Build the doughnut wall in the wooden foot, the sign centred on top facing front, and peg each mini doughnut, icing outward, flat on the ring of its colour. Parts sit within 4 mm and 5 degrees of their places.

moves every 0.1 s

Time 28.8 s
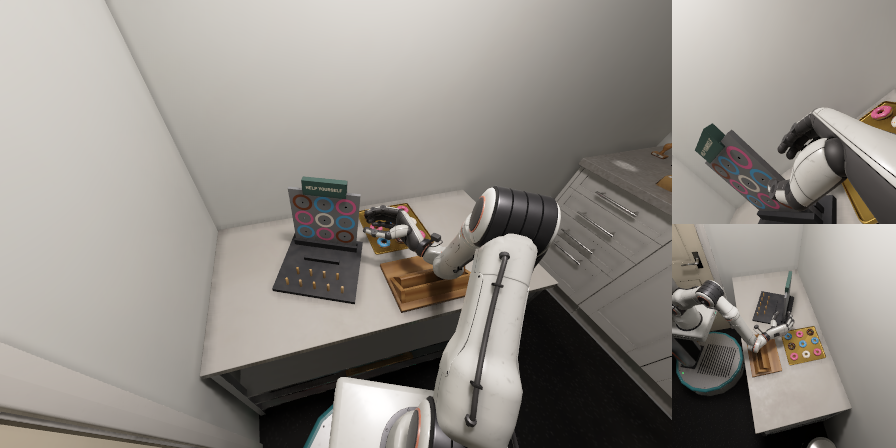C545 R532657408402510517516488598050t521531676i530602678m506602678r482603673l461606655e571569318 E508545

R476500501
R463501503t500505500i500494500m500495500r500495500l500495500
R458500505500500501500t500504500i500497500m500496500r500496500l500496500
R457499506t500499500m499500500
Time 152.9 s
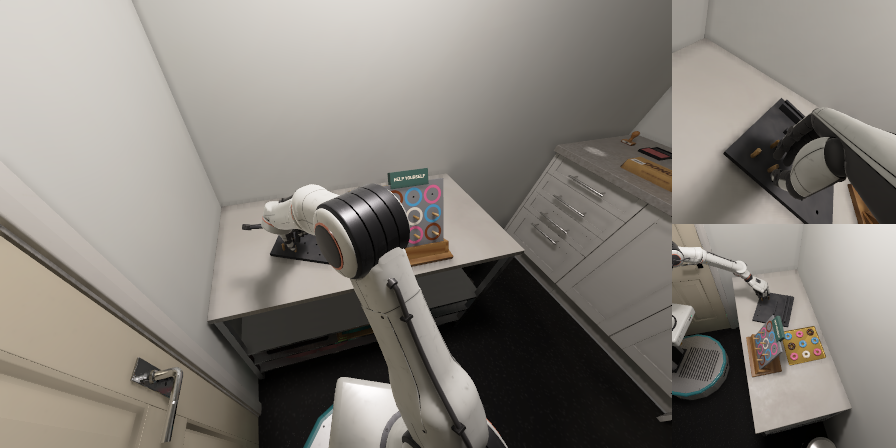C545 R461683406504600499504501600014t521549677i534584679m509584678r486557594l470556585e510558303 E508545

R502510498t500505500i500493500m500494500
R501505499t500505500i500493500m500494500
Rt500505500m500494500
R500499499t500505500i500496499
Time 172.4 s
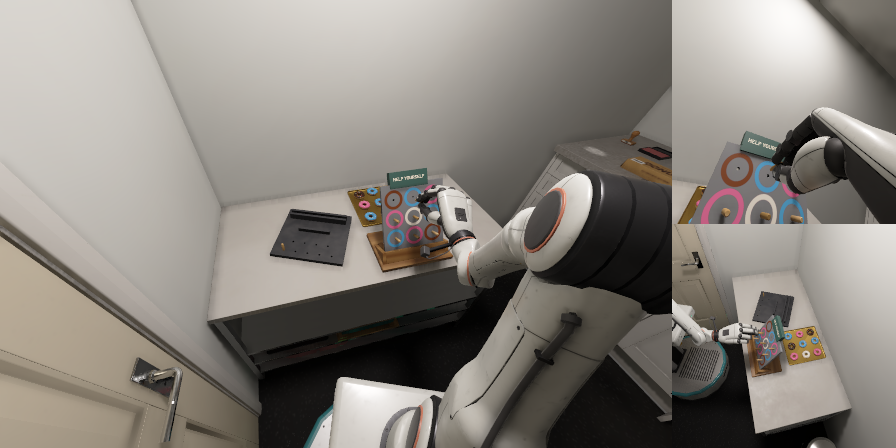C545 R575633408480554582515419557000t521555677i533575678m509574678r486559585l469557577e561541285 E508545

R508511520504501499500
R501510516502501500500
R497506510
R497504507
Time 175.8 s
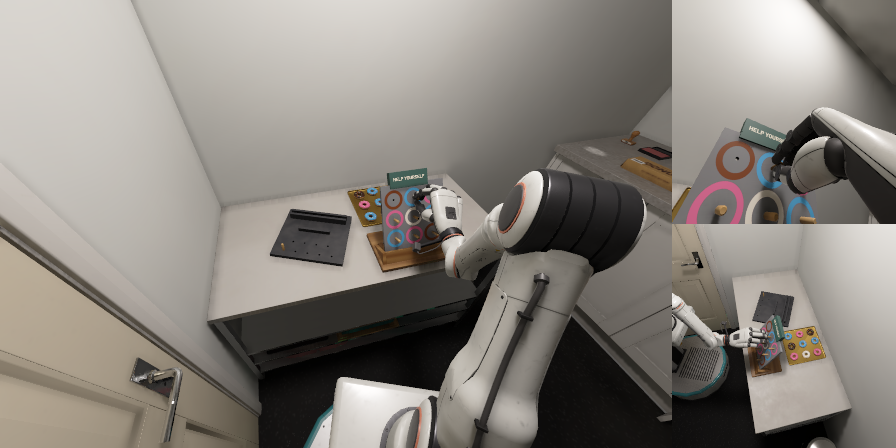C545 R575640420482551584514417554000t521555677i533575678m509574678r486559585l469557577e565548299 E508545

R500500502
R499501503500499500500
R500501502500498501500
R500501502
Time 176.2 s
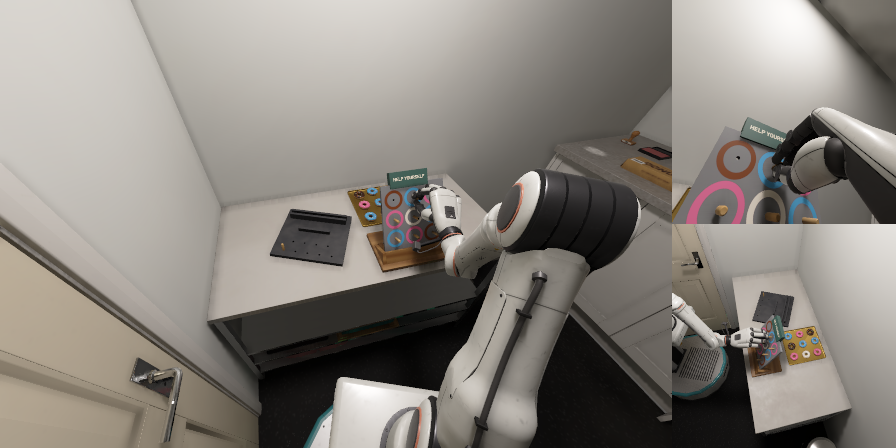C545 R575641421481551584514417554000t521555677i533575678m509574678r486559585l469557577e566549300 E508545

hold
hold
hold
hold
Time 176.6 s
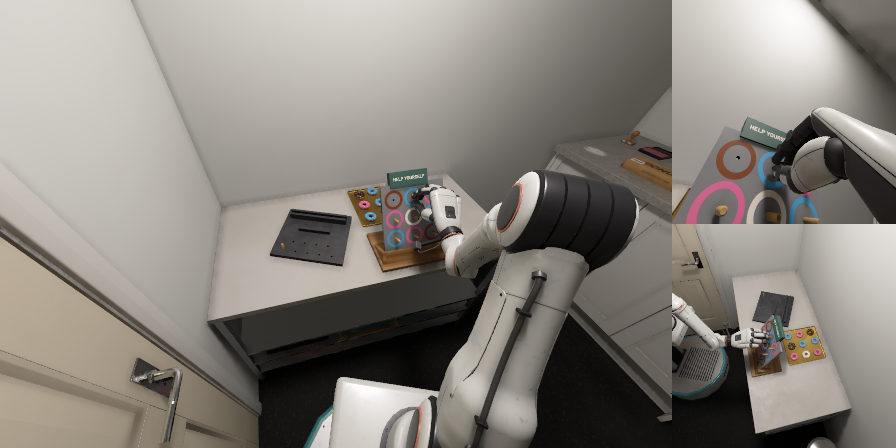C545 R575641421480551584514417554000t521555676i534575678m509573677r486559585l469557577e566550300 E508545

hold
hold
hold
hold
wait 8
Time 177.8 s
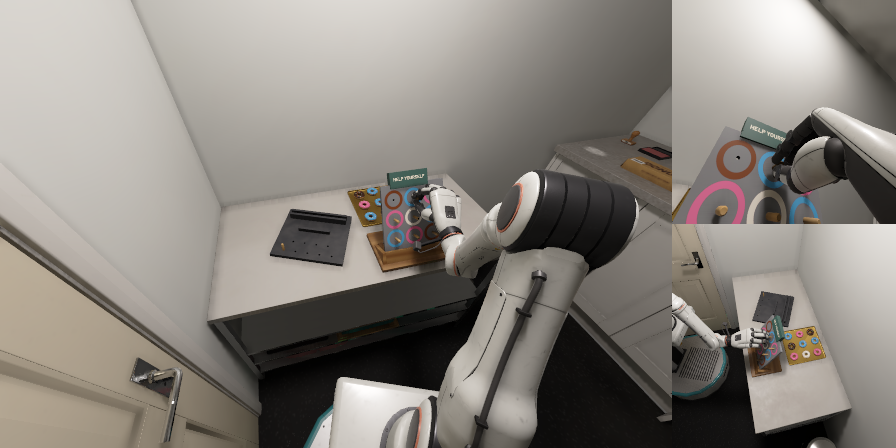C545 R575641421480551584514417554000t521555676i534575678m509573677r486559585l469557577e566550300 E508545

hold
hold
hold
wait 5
Ri500497499m500499500
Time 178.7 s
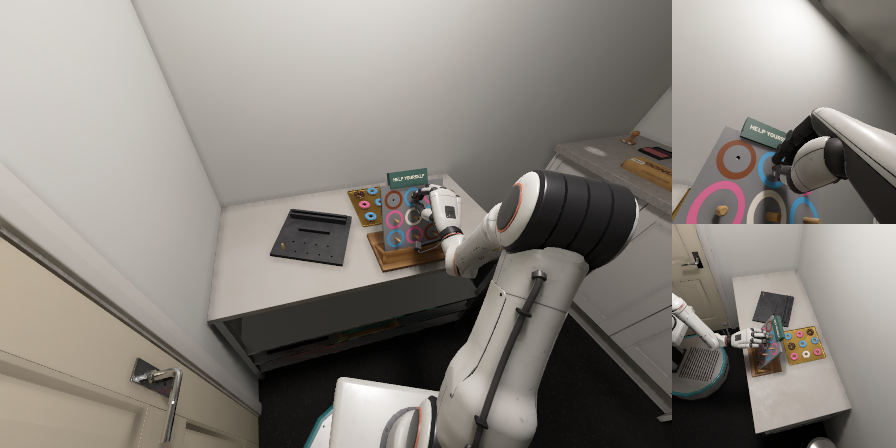C545 R575641421480551584514417554000t521556676i534575678m509573677r486559585l469557577e566550300 E508545

Rt500502499i500499499m500501500r500500501l501500501
Rt500497500i500505500m500507501r500498504l500500502
Rt500493500i500511501m500511501r500498507l500500504
Rt500493501i501509501m500511501r500499507l500500504
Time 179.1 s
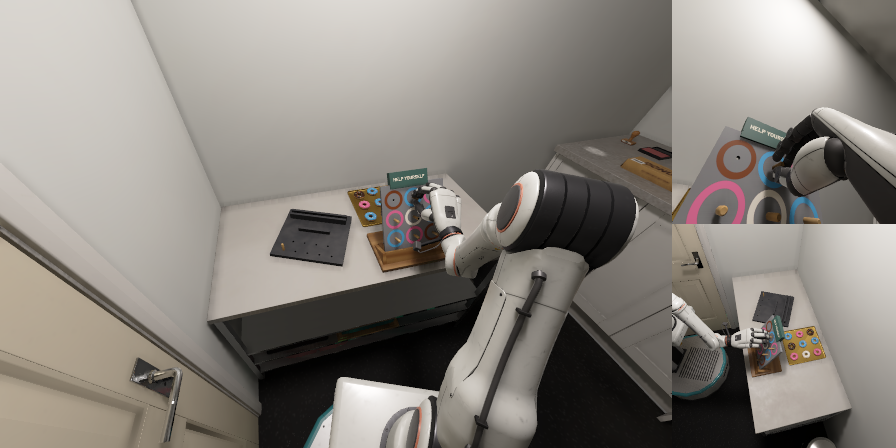C545 R575641421480551584514417554010t521551676i534583679m509581678r486557591l469557581e566550300 E508545

Ri500505499r500500503
Rt500498500i499501499r500500502l501500502
Rl501499501
R500498498l500499501
R502494490l500499501
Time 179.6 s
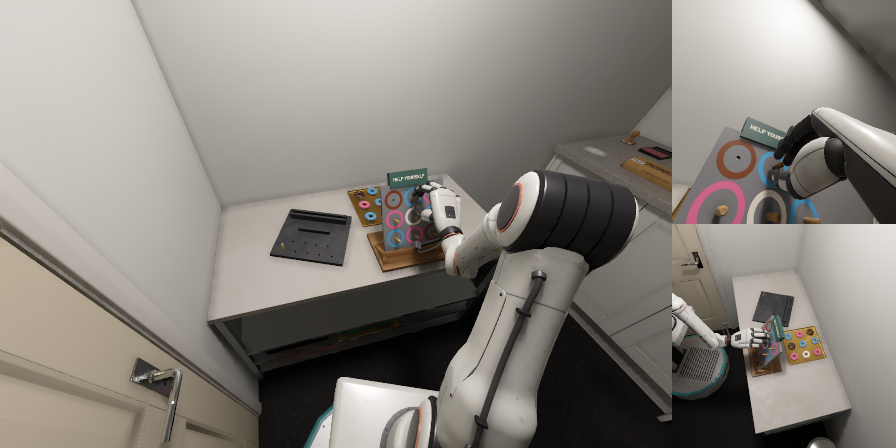C545 R575641421480551584514417554016t521548677i533585678m509585678r486557594l469556583e566550300 E508545

R504487479
R496483472497499501500l501499501
R482483470493498503500
R466489476489497504500
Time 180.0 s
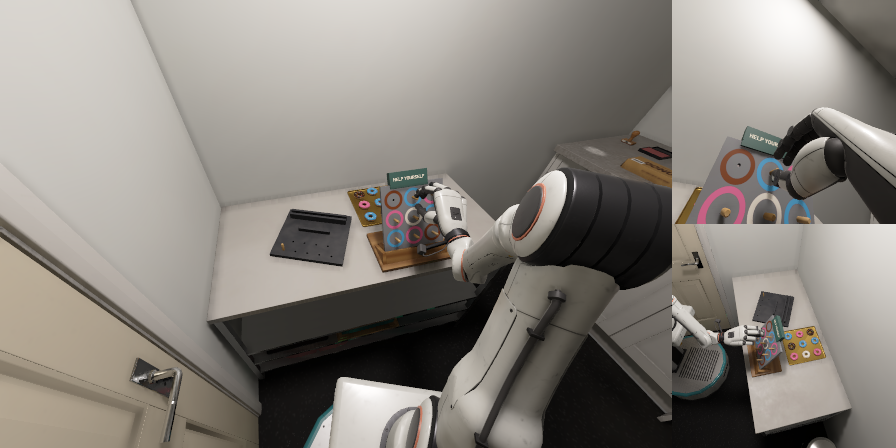C545 R572636411478554581515420558016t521548676i533585678m509585678r486557594l470555584e562542289 E508545

R455495485487495504500
R449499491486495504500
R449500492486495503500
R448501492486494501500
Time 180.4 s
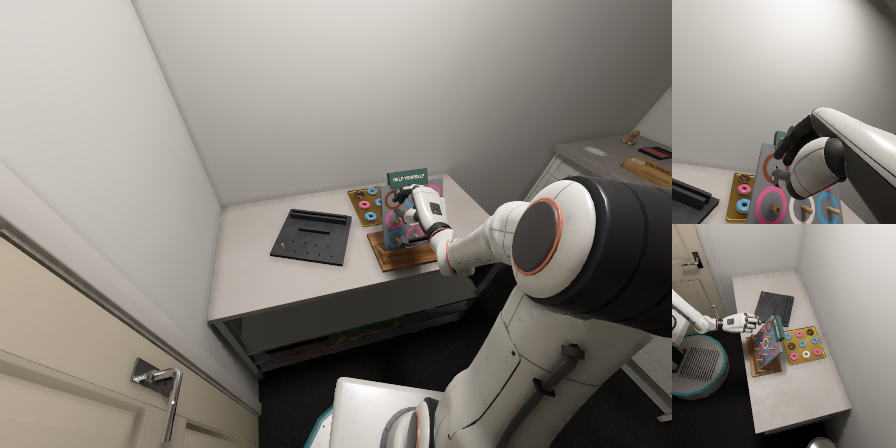C545 R551636405470568567515434574016t521548676i533585678m509585678r486557594l470555584e552536276 E508545

R449501493486494500500
R448502495487495499500
R448503496487495499500
R447505498487495498500
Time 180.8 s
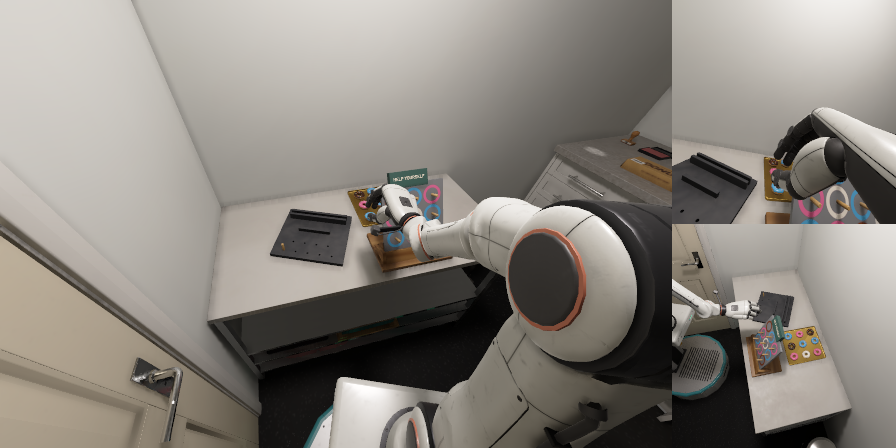C545 R529638402466580550509450586016t521548676i533585678m509585678r486557594l470555584e546534268 E508545

R447506501487495497500
R448508503488495496500
R449510504488496495500
R449512506489497494500
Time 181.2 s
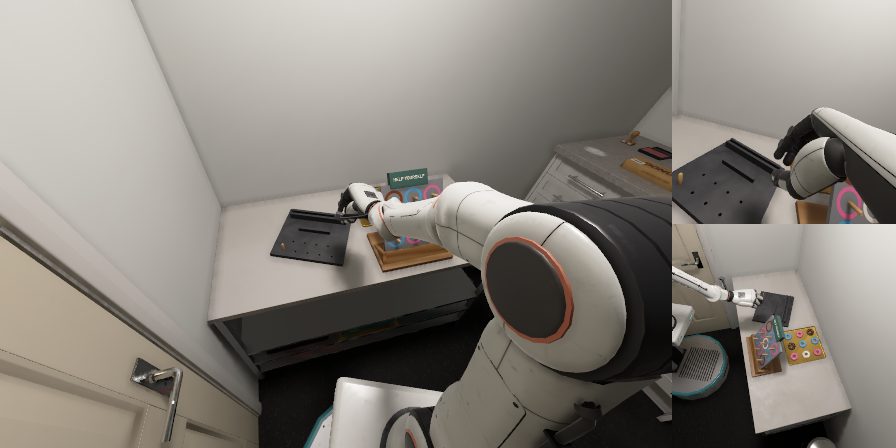C545 R506643403469590531500468595016t521548676i533585678m509585678r486557594l470555584e542534271 E508545

R449513507489497494500
R455513506491498494500
R463511505493499495500
R468510504494500495500
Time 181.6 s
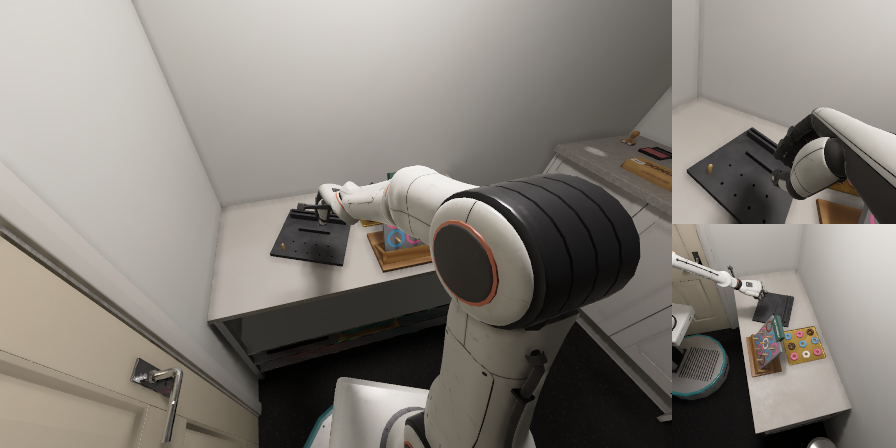C545 R487649405477596517495482598016t521548676i533585678m509585678r486557594l470555584e536537280 E508545

R464514504494501494500
R456518505493501492500
R451522505493502491500
R449524504493504490500
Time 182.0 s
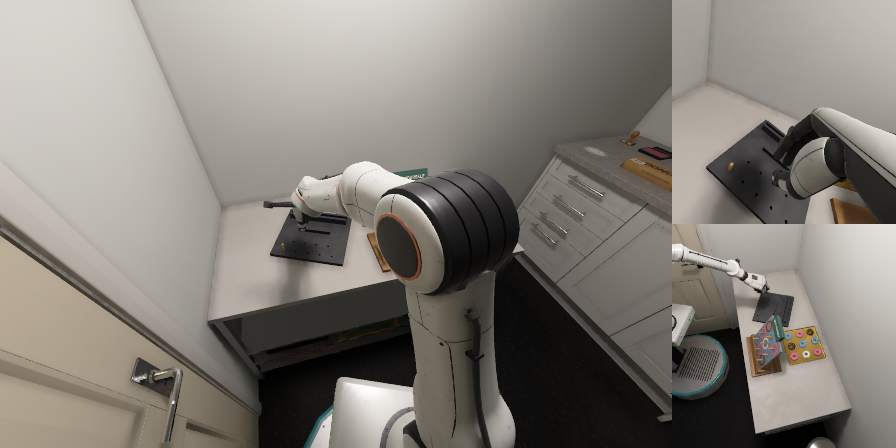C545 R469658406489599506496494600016t521548676i533585678m509585678r486557594l470555584e525544291 E508545

R452526503494505491500
R454527503496505491500
R464531502498504493500
R479532501500503496500
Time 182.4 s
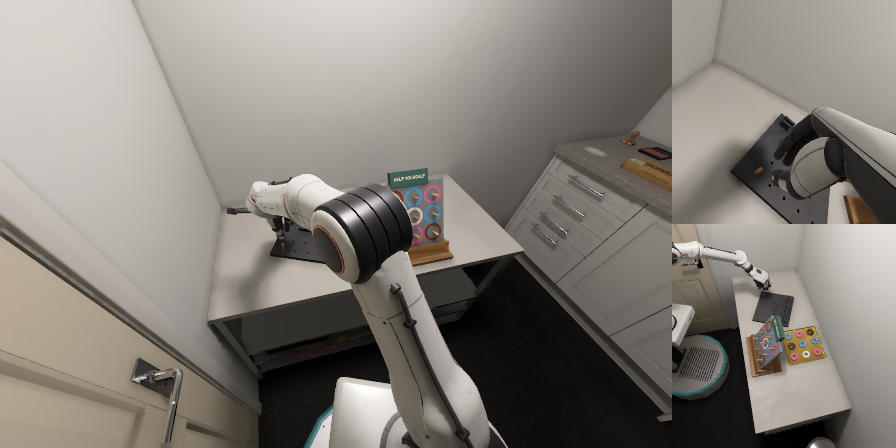C545 R451670407503600498503501600016t521548676i533585678m509585678r486557594l470555584e508557301 E508545

R492529500
R498522499
R501516499
R502510499
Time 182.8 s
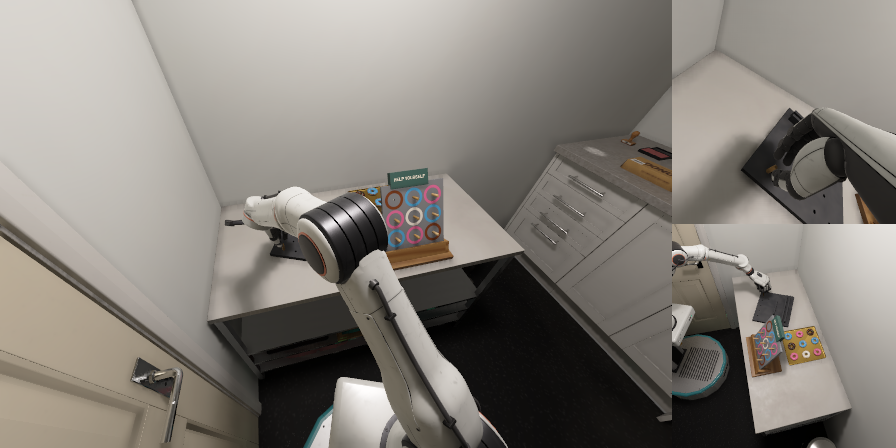C545 R449681408504600499504501600016t521548676i533585678m509585678r486557594l470555584e504562305 E508545

R502505499500500500500
R501501499
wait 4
R501499499
R502499499
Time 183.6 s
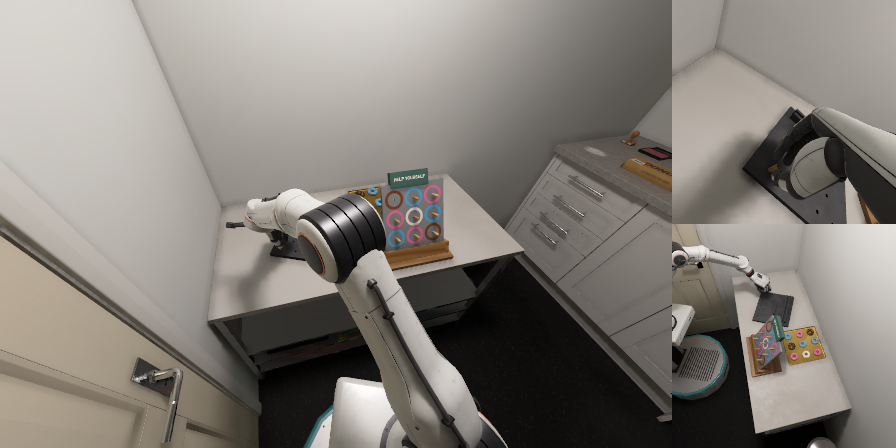C545 R449683408505600499504501600016t521548676i533585678m509585678r486557594l470555584e504563305 E508545

hold
hold
R501498499
hold
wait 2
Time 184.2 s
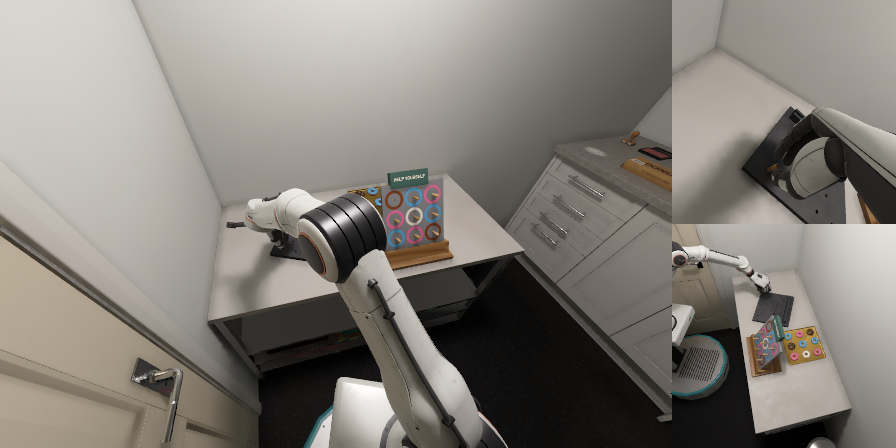C545 R449683408505600499504501600016t521548676i533585678m509585678r486557594l470555584e504563305 E508545

R501506499t500505500i500496500m500494500
R501512500
R501512500i500495500m500494500
R501505499t500504500i500495500m500494500
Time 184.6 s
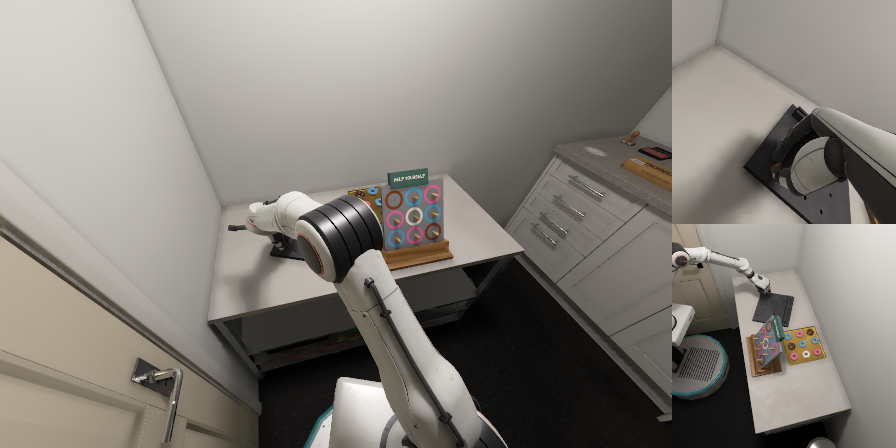C545 R449687408505600498504501600006t521553677i533581678m509579678r486557594l470555584e503565306 E508545

R501501498501500500500t500504500i500495500m500494500
Rt500504500i500495500
Rt500501500i500499500
Rt500504499i499498499m500498499r500501498l500501499
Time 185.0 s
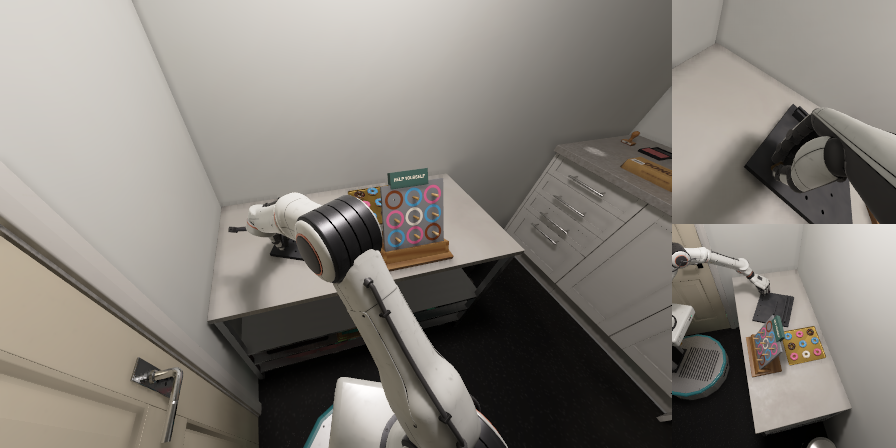C545 R449687408505600499504501600000t521555677i534577679m509574679r486557594l470555584e503565306 E508545

Rt501504498r500500496l501501496
Rt501506498i500496499m500497498r500500496
Ri500496499r500500496l501501496
Rt500504499m500498499r500501496l500501497
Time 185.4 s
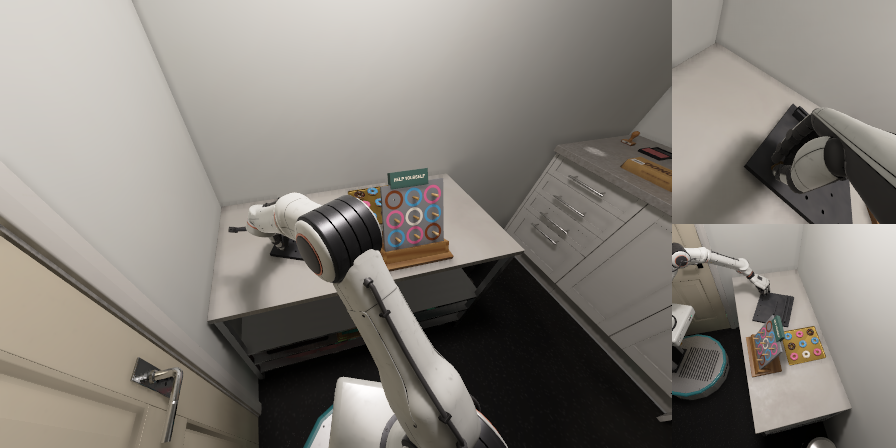C545 R449687408505600499504501600000t522556676i534577678m509573677r486557590l470556580e503565306 E508545

Rt500504499i499497499m500498500l500501497
Rt500503499r500501497
R501496499
R501485499
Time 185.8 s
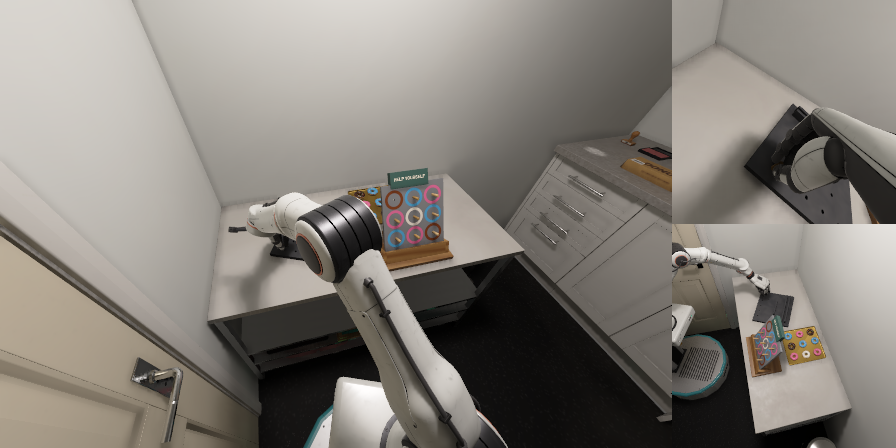C545 R449687408505600499504501600000t521556676i534577678m509572678r486558586l470558577e503565306 E508545

R503472499500499501500
R515462498501496502500
R530461498502492503500
R543467497503489505500t500504499
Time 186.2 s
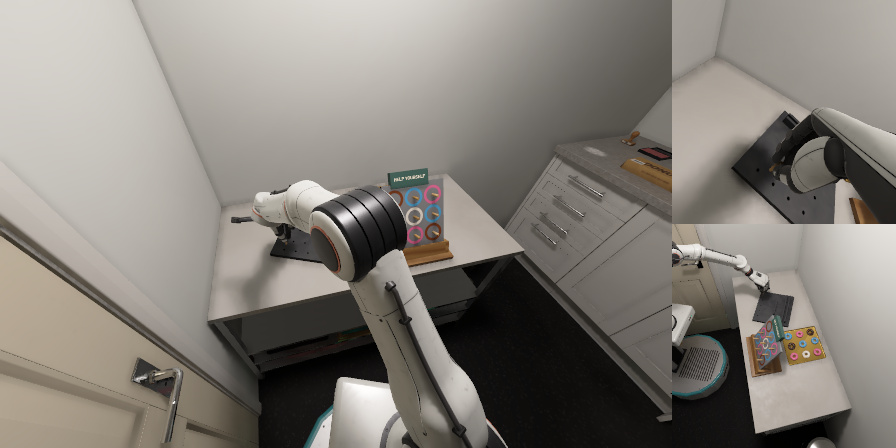C545 R455673408502600501498499600000t521556676i534577678m509572678r486558585l470558577e511555301 E508545

R551475497505488507500
R555480496507489508500
R553481495507490507500r499501499
R539486496506493505500
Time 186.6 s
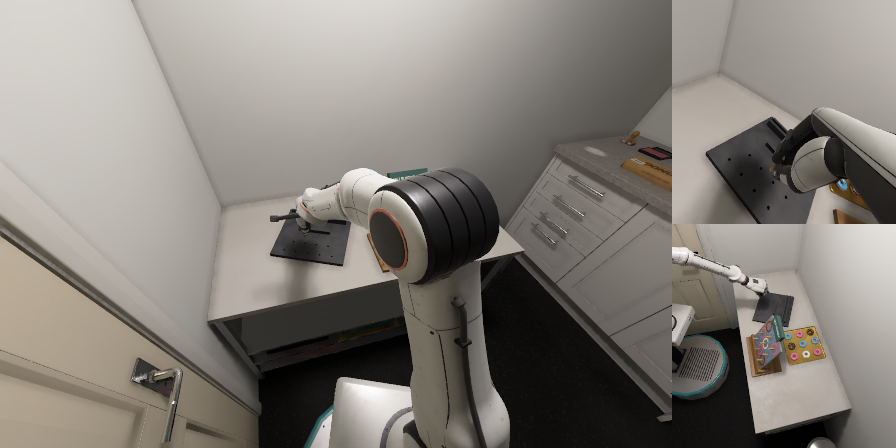C545 R476664407491599510482488598000t521556676i534577678m509572678r486558585l470558577e527544292 E508545

R524492497504496503500
R515496497502498502500
R515495498503498502500
R517494498503499502500
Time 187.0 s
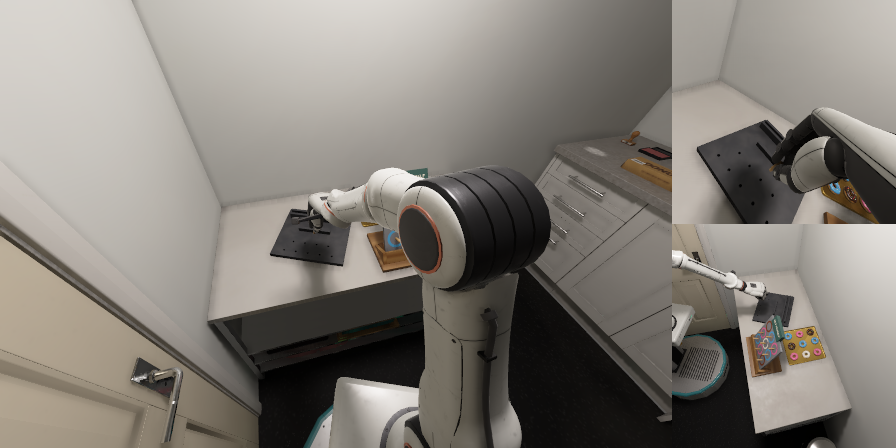C545 R484661407486598515477482596000t521556676i534577678m509572678r485559585l469558577e533541289 E508545

R516494498503499502500
R517494497504498502500
R528490496507497502500
R545484495511496504500
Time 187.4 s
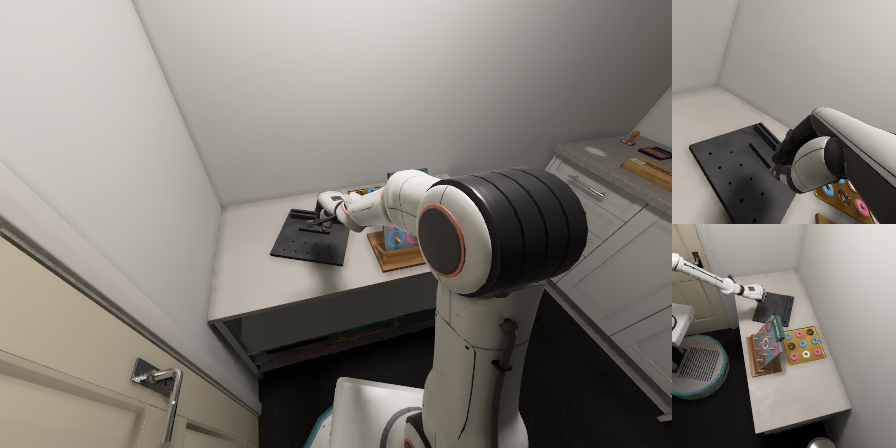C545 R493658406483596521475475593000t521556676i534577678m509572678r485559585l469558577e537539285 E508545

R554481493514495505500
R556482493516496505500
R554483494517497503500
R554483494517498502500
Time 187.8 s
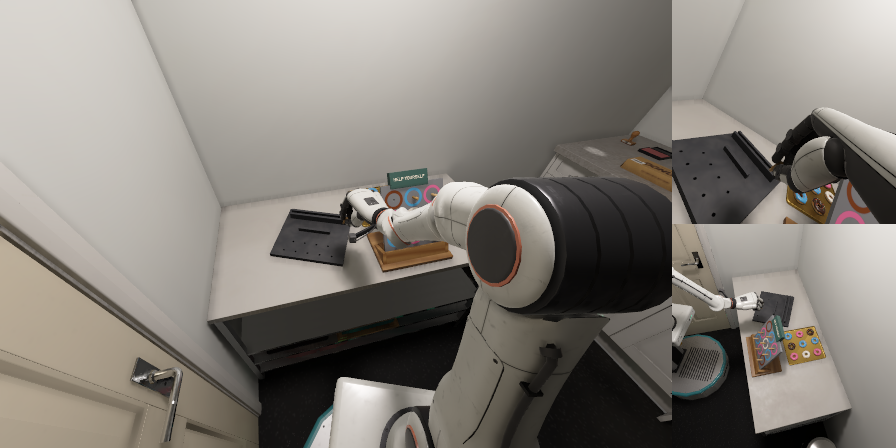C545 R515649405475587542472452583000t521556676i534577678m509572678r485559585l469558577e545537279 E508545

R553483494518499500500
R553483494518500499500
R551484494518500498500
R550485495519500497500
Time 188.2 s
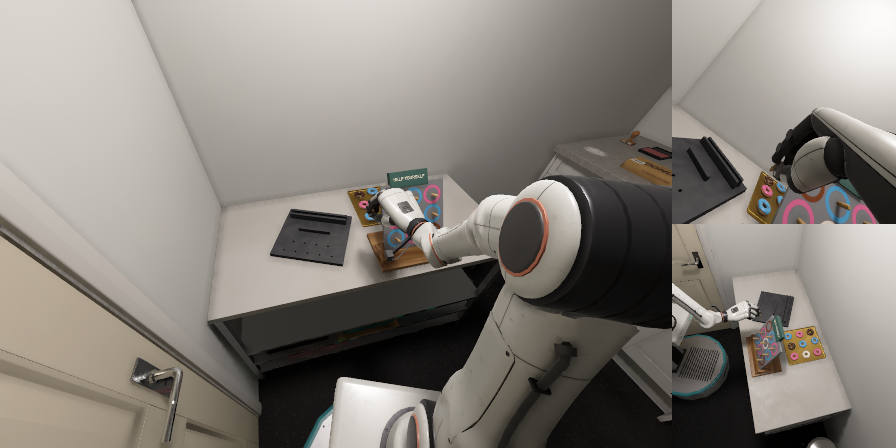C545 R537641404475573564470432567000t521556676i534577678m509572678r485559585l469558577e551537279 E508545

R546487495518500496500
R543488496517501495500
R536492502515501495500
R527499509513500495500
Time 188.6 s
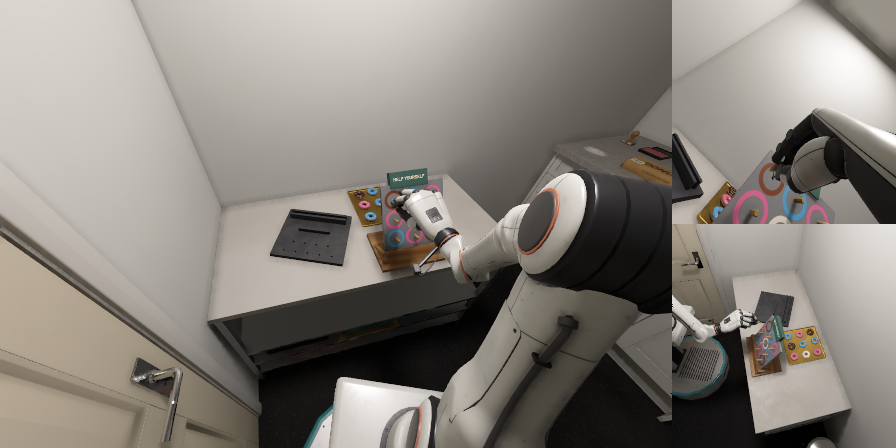C545 R555634404480556581466419547000t521556676i534577678m509572678r485559585l469558577e559540285 E508545

R514505514508500497500
R504508516
R498507513501500500500
R497505509
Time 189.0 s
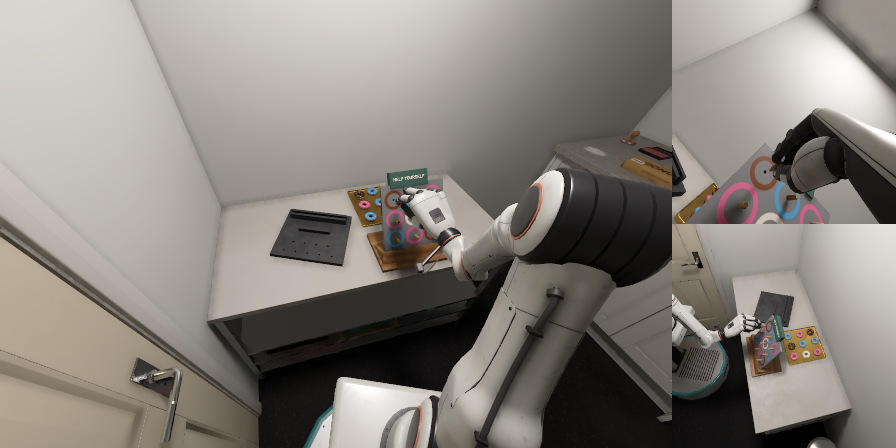C545 R559637410481550584463417541000t521556676i534577678m509572678r485559585l469558577e564545293 E508545

R498502504
hold
R500499499
hold
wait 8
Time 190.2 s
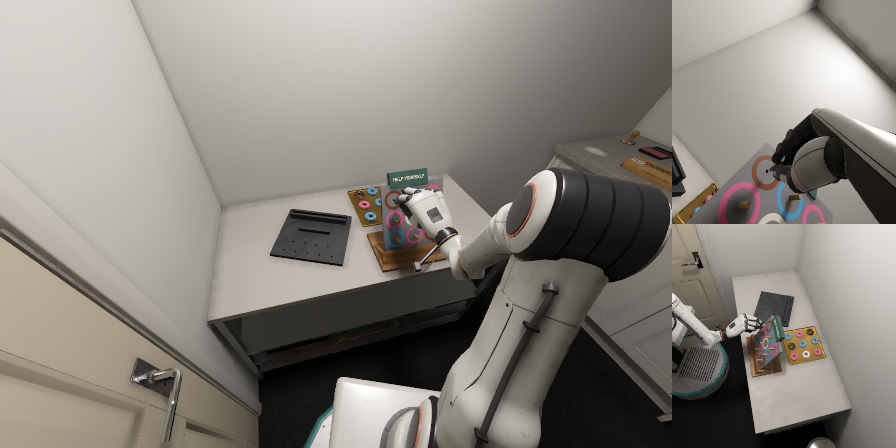C545 R558638411481550585463417541000t521556676i534577678m509572678r485559585l469558577e564545294 E508545

R498502500
R497505502
R497504504
R498501504
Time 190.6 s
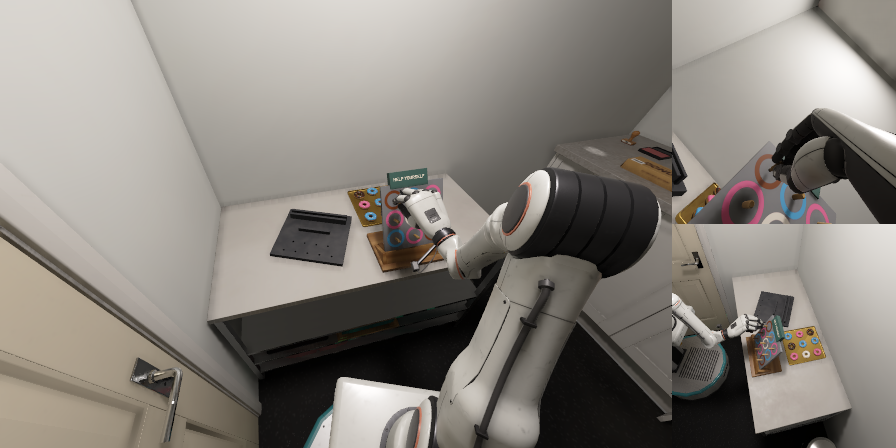C545 R558639413481550585463417541000t521556676i534577678m509572678r485559585l469558577e564546296 E508545

R499500502
R500500501
R500500502
R499499502
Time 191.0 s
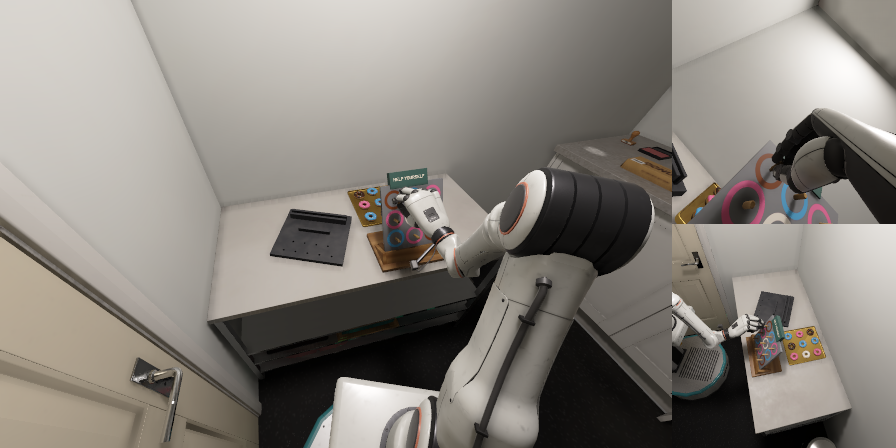C545 R557640414481550585463417541000t521556676i534577678m509572678r485559585l469558577e564547297 E508545

R499500502
R500501501
R500501501
hold
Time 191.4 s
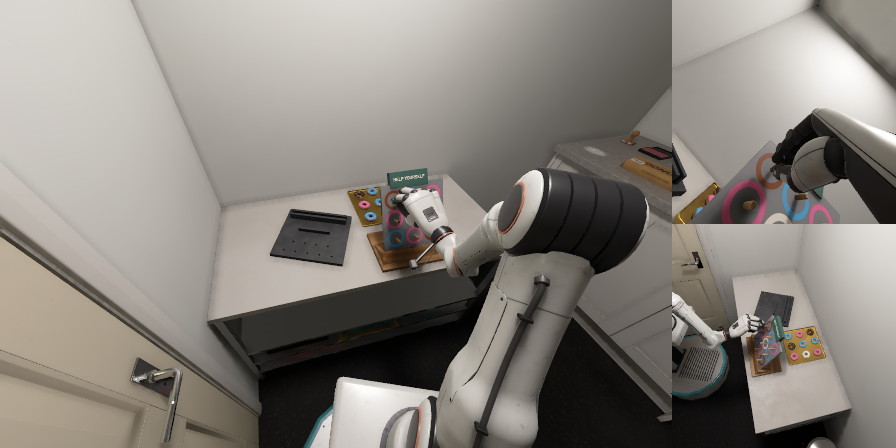C545 R557640415481550585463417541000t521557676i534577678m509571677r485559585l469558577e564547298 E508545

hold
hold
hold
R501498497
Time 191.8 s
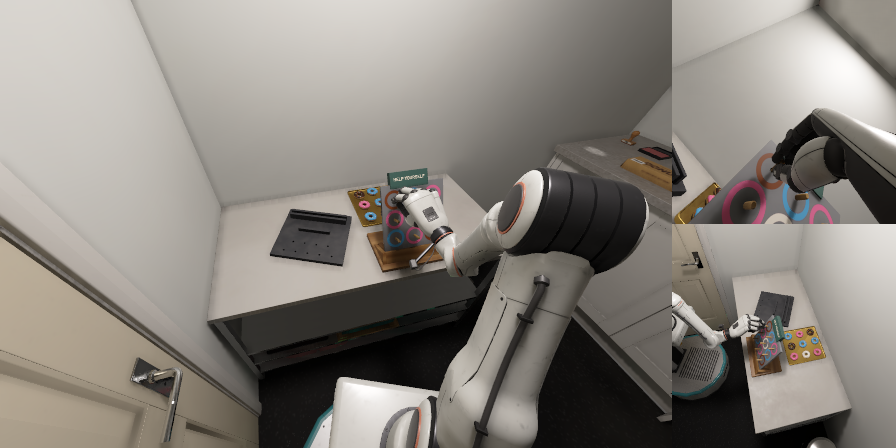C545 R557640415481550585463417541000t521557676i534577678m509571677r485559585l469558577e564547298 E508545

R501496495
R501495493
R501495493
R501496494
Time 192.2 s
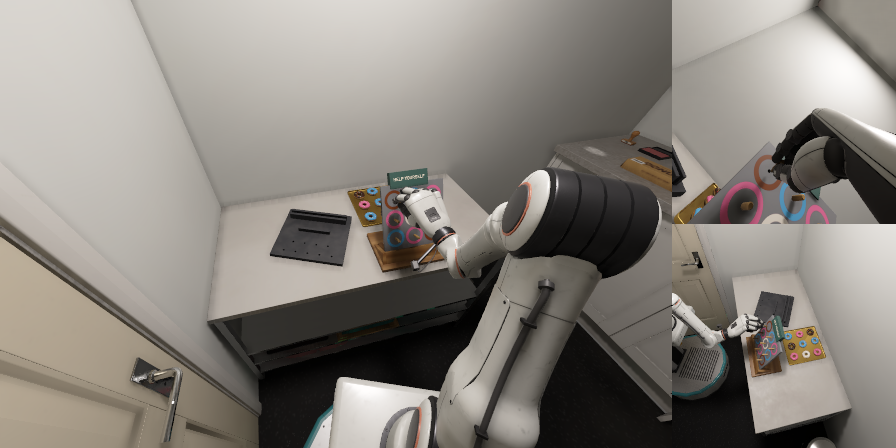C545 R558638413481550585463417541000t521557676i534577678m509571677r485559585l469558577e564546296 E508545

R501497495
R501498496
hold
hold
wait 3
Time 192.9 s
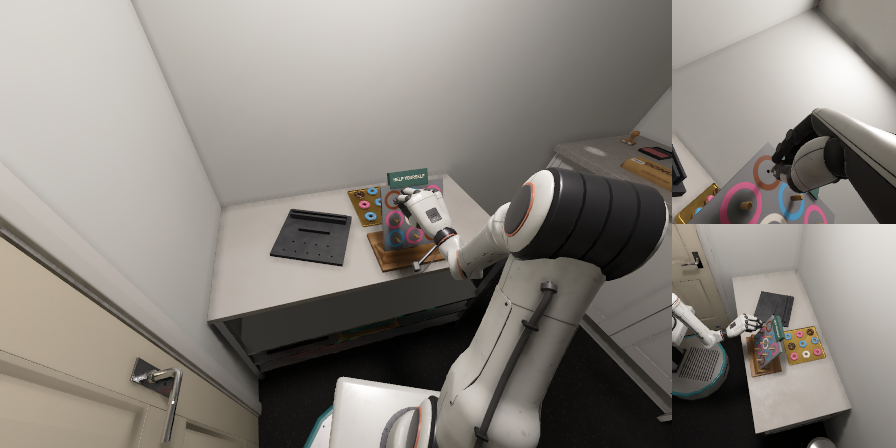C545 R558638412481550585463417541000t521557676i534577678m509571677r485559585l469558577e564546295 E508545

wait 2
R500500500501499501500
R500501500502498502500
R500502501503498502500
R500503501503498502500
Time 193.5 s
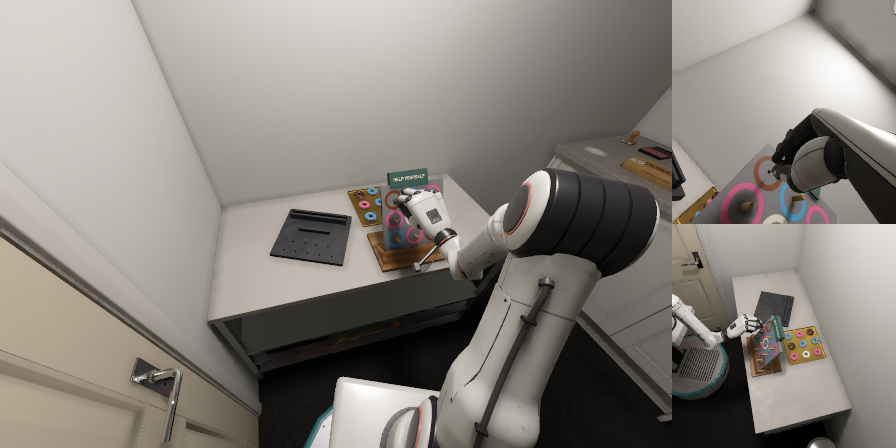C545 R558639412478547585464415538000t521557676i534577678m509571677r485559585l469558577e565547297 E508545

R500503501503498502500
R501503501502498502500
R500501502
R499501503
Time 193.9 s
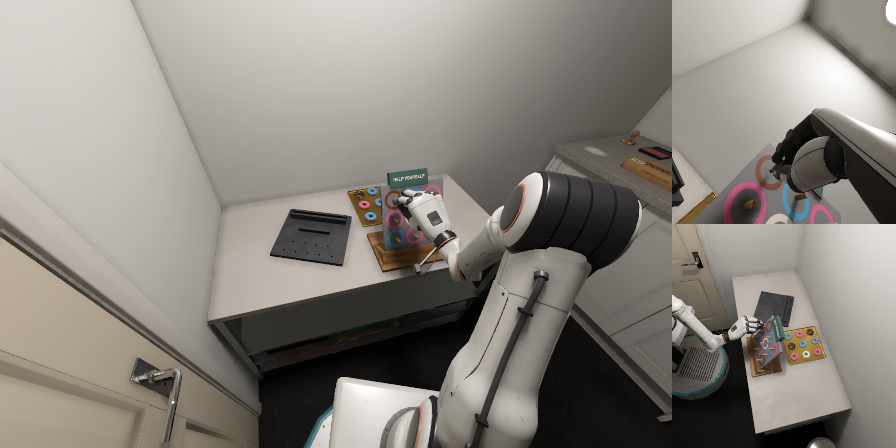C545 R558640413475545586466413535000t521557676i534577678m509571677r485559585l469558577e567550301 E508545

R499499503
R500499502
R500499501
R499500501
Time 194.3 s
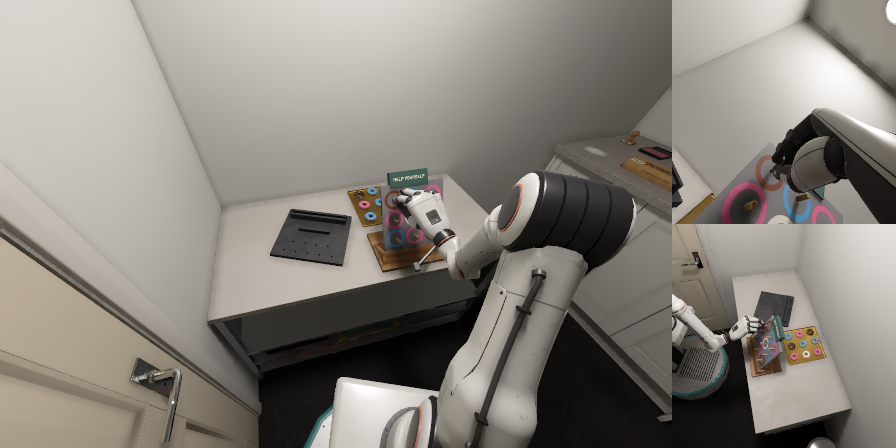C545 R557640415475545586465413535000t521557676i534577678m509571677r485559585l469558577e567551301 E508545

R499500502
R500501502
hold
hold
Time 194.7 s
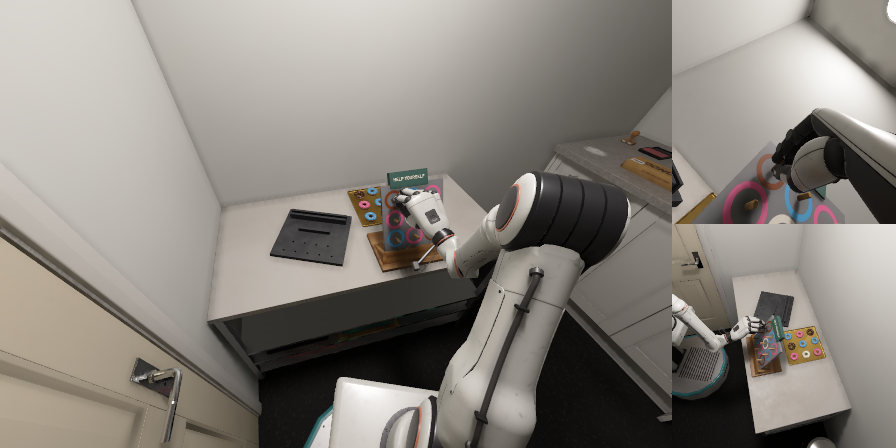C545 R557641416475545586465413535000t521557676i534577678m509571677r485559585l469558577e567551302 E508545

R500498499501500500500
hold
hold
R499501500501499500500
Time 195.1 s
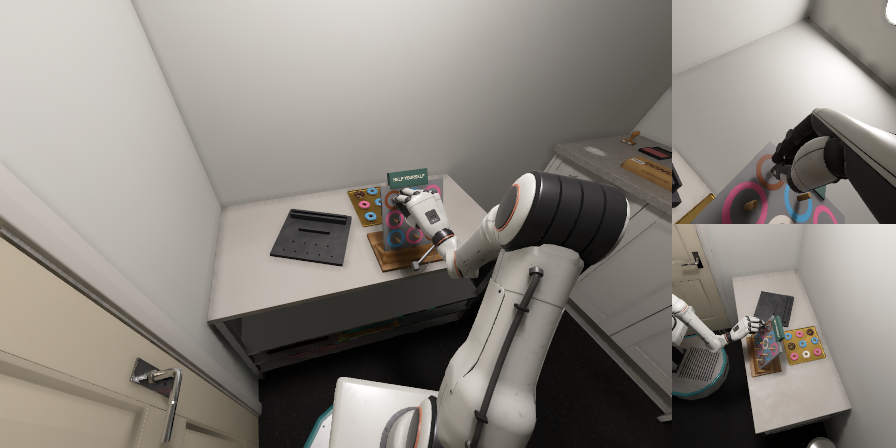C545 R557641416475544586466413535000t521557676i534577678m509571677r485559585l469558577e567552302 E508545

R499502501501498501500
R500503502501498501500
R500502502501499501500
R500501502
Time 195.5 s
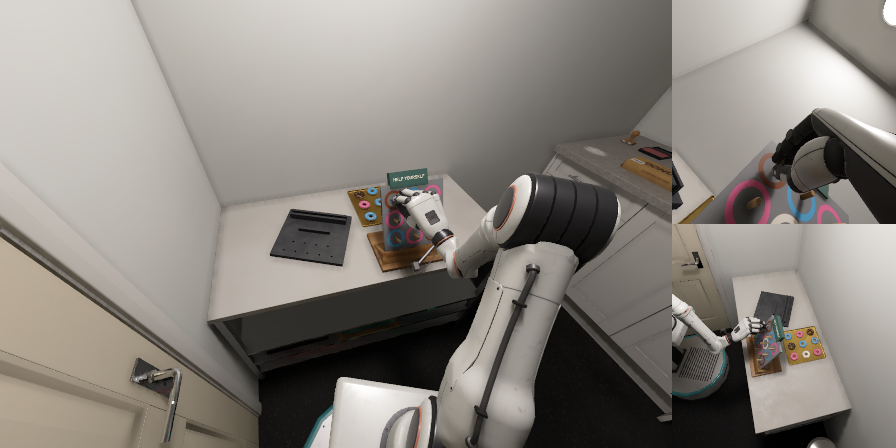C545 R557642417473543586466412533000t521557676i534577678m509571677r485559585l469558577e569554305 E508545

hold
hold
hold
hold
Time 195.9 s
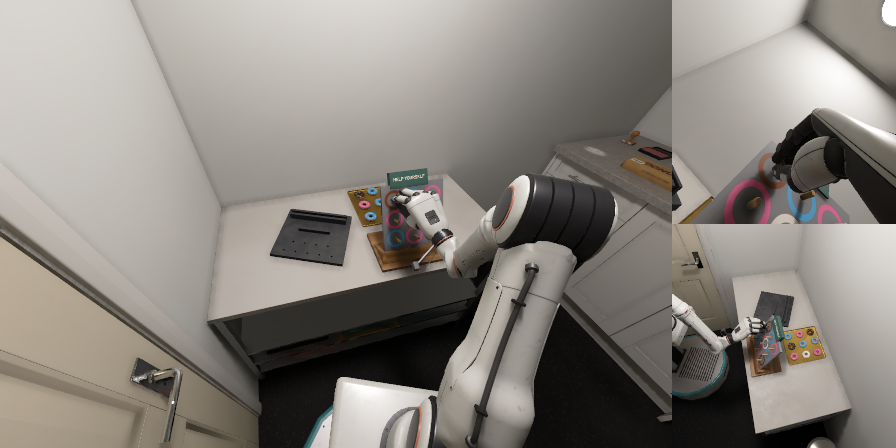C545 R557642418472542586466412532000t521557676i534577678m509571677r485559585l469558577e569554305 E508545

hold
hold
hold
hold
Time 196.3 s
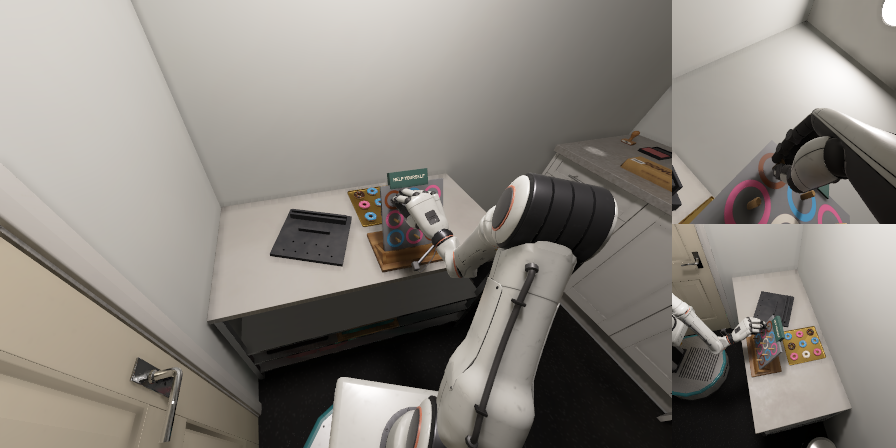C545 R557642418472542586466412532000t521557676i534577678m509571677r485559585l469558577e569554305 E508545

hold
hold
hold
hold
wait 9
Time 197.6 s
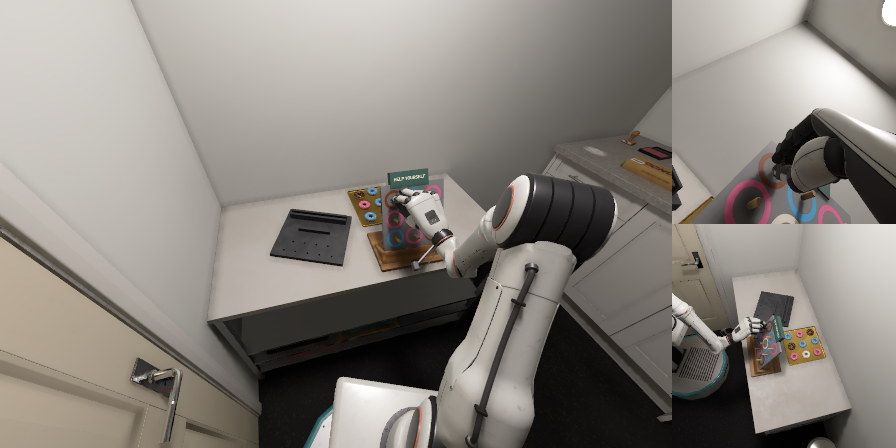C545 R557642418472542586466412532000t521557676i534577678m509571677r485559585l469558577e569554305 E508545

hold
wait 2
Rt500501500i499499499m500502500r500500501l501499501
Rt500496500i500504499m500508500r500498504l501498504
Rt500491501i500508500m500513501r500499507l501498506
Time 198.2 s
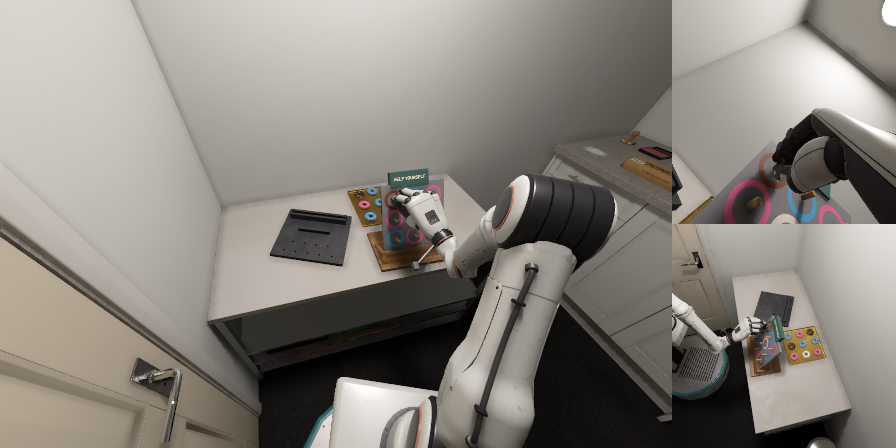C545 R557642418472542586466412533001t521555676i534580678m509575677r486557588l470556580e569554305 E508545

Rm500513501r500499506l500499506
Ri499505500m500509501l500500503
Rt500498500i500501500m500503500r500500502l500500502
hold
R500499498m500499500
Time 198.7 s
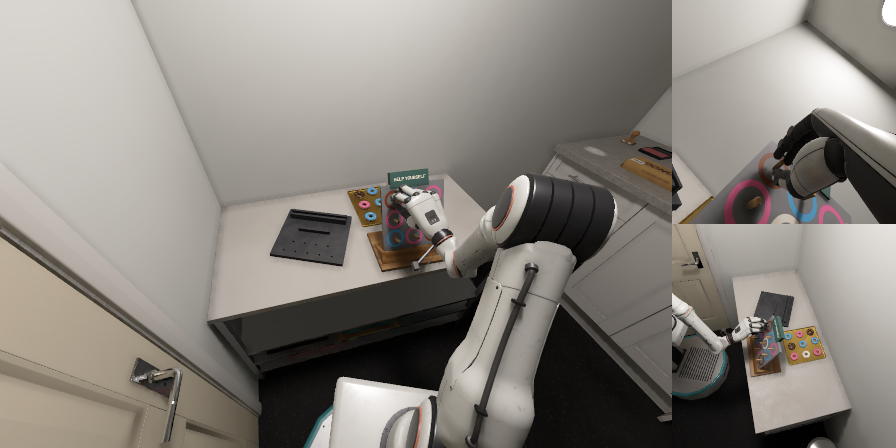C545 R557642418472542586466412532016t521548677i534585678m509586678r486557593l469555585e569554305 E508545

R501495492l501500500
R503490485
R505487480
R505488481
